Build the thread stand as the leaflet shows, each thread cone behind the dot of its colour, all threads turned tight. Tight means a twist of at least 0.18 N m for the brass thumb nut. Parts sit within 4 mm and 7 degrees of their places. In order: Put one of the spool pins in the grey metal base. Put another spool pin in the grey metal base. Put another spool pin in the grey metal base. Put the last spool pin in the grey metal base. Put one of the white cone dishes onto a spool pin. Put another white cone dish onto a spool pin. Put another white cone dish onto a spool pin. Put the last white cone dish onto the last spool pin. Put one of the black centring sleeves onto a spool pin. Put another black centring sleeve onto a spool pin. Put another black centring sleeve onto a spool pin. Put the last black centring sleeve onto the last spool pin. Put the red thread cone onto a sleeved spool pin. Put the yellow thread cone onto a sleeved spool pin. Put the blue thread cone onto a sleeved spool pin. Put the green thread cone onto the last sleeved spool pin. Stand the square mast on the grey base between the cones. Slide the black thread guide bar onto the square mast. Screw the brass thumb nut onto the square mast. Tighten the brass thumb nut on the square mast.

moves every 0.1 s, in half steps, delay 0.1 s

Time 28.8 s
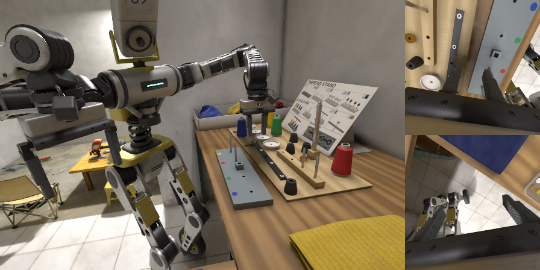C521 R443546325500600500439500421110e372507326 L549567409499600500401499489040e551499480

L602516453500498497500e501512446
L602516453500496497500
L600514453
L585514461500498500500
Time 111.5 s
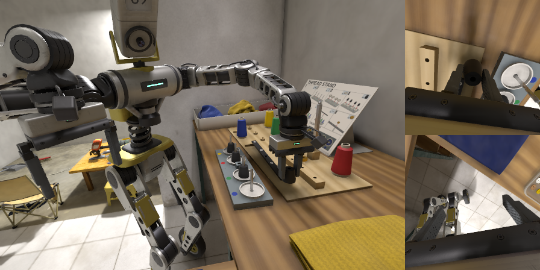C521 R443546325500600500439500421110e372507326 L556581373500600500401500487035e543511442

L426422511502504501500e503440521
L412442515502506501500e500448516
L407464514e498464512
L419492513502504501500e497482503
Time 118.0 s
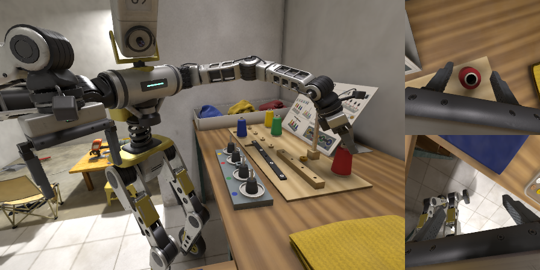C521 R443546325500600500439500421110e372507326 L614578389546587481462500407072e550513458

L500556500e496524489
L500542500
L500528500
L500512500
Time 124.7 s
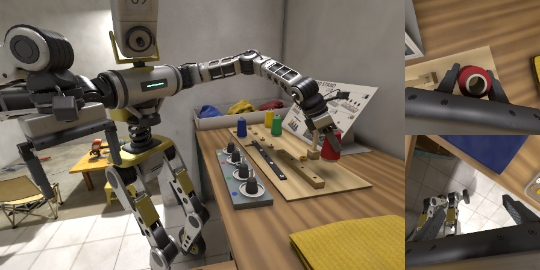C521 R443546325500600500439500421110e372507326 L599572394548586484469500405049e550502467

L397470539502482501500
L397472539502482501500
L397472539502482501500e491462526
L396472540500482500500e489462519
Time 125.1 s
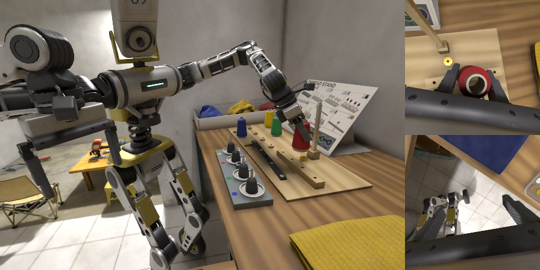C521 R443546325500600500439500421110e372507326 L578566402549586490481500402049e549493475

L394470539500482500500e488466514
L394472539502482501500e489470507
L394474539502482501500e490472497
L394478539502482501500e489472488
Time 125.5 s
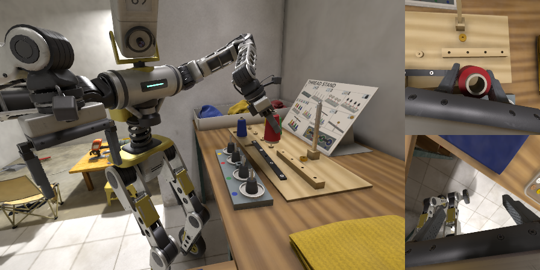C521 R443546325500600500439500421110e372507326 L555560410551586496493500400049e547486477

L394490539502482501500e490476478
L395506537502482501500e490484463
L410518532500484500500e493492455
L433522524500488500500e496500458
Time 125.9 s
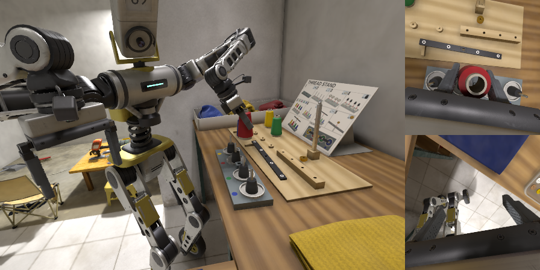C521 R443546325500600500439500421110e372507326 L534560418551586503506500400049e545483470

L462516515e498502475
L488508505500498503500
hold
L500500500
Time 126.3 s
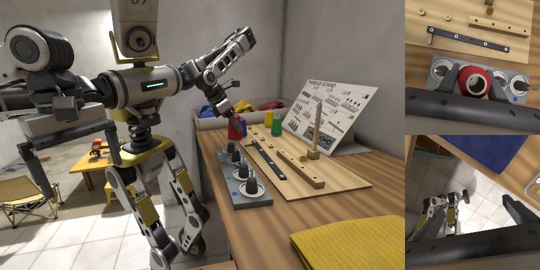C521 R443546325500600500439500421110e372507326 L530562420550587504509500400049e544483467

hold
L498506499
L498514499
L498520499
L498522499
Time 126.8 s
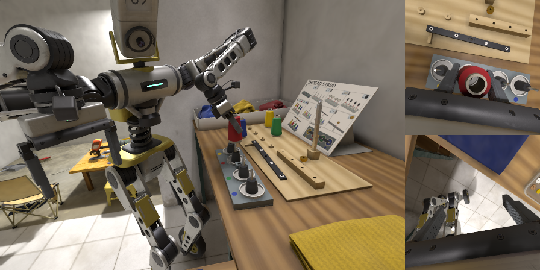C521 R443546325500600500439500421110e372507326 L529564420550587504509500400049e545485466

L500532500
L500544500
L500558500
L500566500
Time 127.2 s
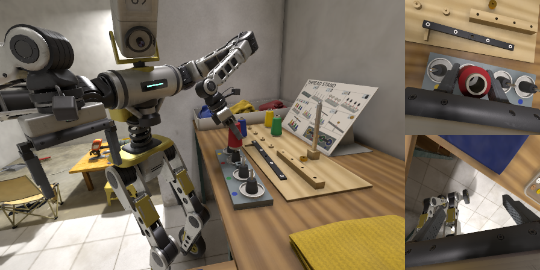C521 R443546325500600500439500421110e372507326 L529572420550587504509500400049e546491462

L500562500
L499548502500500500500e509550486
L499526502e507536495
L500508500e505516504
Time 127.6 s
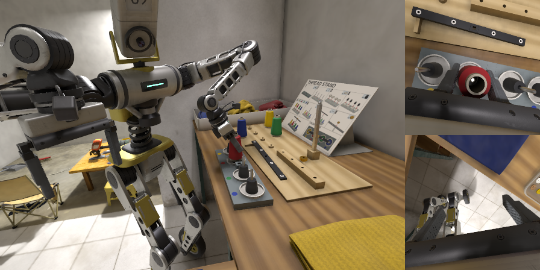C521 R443546325500600500439500421110e372507326 L529584420550587505509500400049e548500459

Le502504504
hold
L500500500500500500515
hold
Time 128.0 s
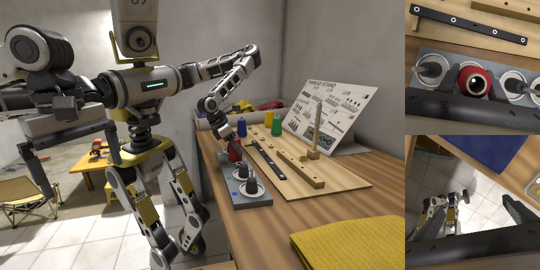C521 R443546325500600500439500421110e372507326 L529584420550587504509500400050e549500459

hold
hold
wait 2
L500470500
L500438500
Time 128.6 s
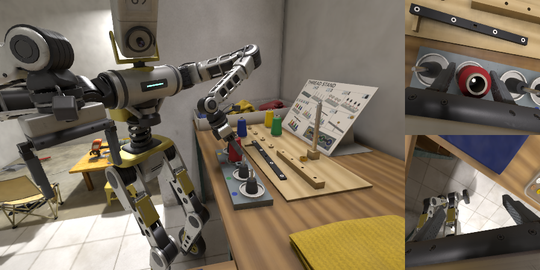C521 R443546325500600500439500421110e372507326 L529582420550587505509500400064e548499460

L500416500e491444529
L503408503e489440538
L510408513502502501500e491446560
L520418532502506504500e493462589
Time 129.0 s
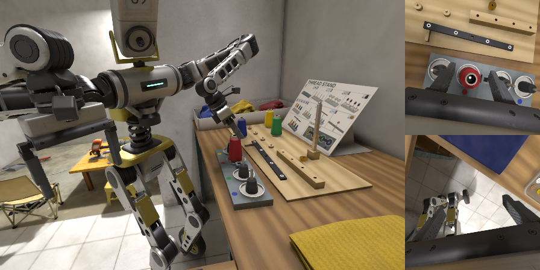C521 R443546325500600500439500421110e372507326 L530563421549587504508500400064e547487469

L538450561504512508500e500492628
L554484582504516511508e497526659
L559506591504518514500e485554673
L559512594504520514500e463570665
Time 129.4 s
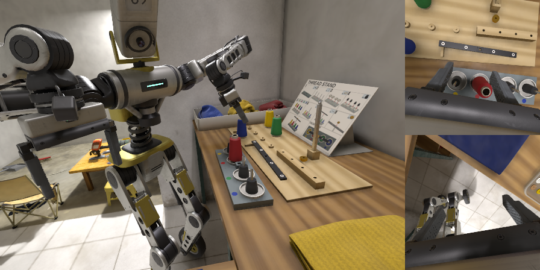C521 R443546325500600500439500421110e372507326 L540557437542591501497503400072e545491501

L559514594504520514500
L556514595505520512500
L558514596505520512500
L559514594505518512500
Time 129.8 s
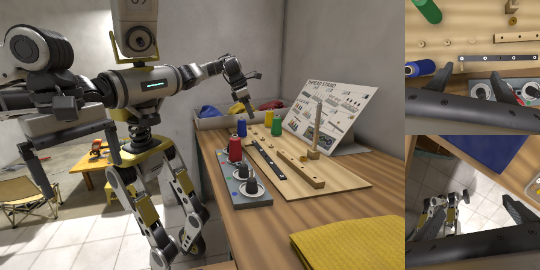C521 R443546325500600500439500421110e372507326 L552560457533594498482504402072e531510530

L561514596505518512500
L558514596507520514500
L557514597506520515500e450548528
L558514596504520514500e463538519
